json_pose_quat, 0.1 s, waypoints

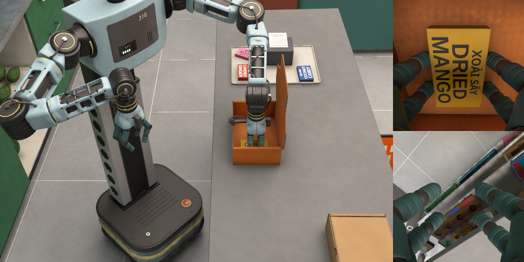R 349 -222 1060, 0 0 -100, 0 100 0, 34, tips 19 -25 131, 19 25 131, -19 25 131, -19 -25 131. L 521 151 880, 0 0 -100, -68 74 0, 52, tips 19 34 131, 19 -34 131, -19 -34 131, -19 34 131. Base. Camera 1267 -778 2070, -55 48 -68, 70 71 -5
{"right": {"position": [0.349, -0.222, 1.060], "rotation": [0.001, 0.001, -1.000, -0.001], "gripper": 0.034, "thumb": [0.019, -0.025, 0.131], "index": [0.019, 0.025, 0.131], "middle": [-0.019, 0.025, 0.131], "ring": [-0.019, -0.025, 0.131]}, "left": {"position": [0.521, 0.151, 0.880], "rotation": [0.002, -0.364, 0.931, -0.001], "gripper": 0.052, "thumb": [0.019, 0.034, 0.131], "index": [0.019, -0.034, 0.131], "middle": [-0.019, -0.034, 0.131], "ring": [-0.019, 0.034, 0.131]}, "base": [0.000, 0.000, 0.000]}

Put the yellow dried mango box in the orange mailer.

{"right": {"rotation": [0.004, -0.003, -1.000, 0.004]}, "left": {"gripper": 0.069, "thumb": [0.019, 0.043, 0.131], "index": [0.019, -0.043, 0.131], "middle": [-0.019, -0.043, 0.131], "ring": [-0.019, 0.043, 0.131]}, "base": [0.000, 0.001, -0.001]}
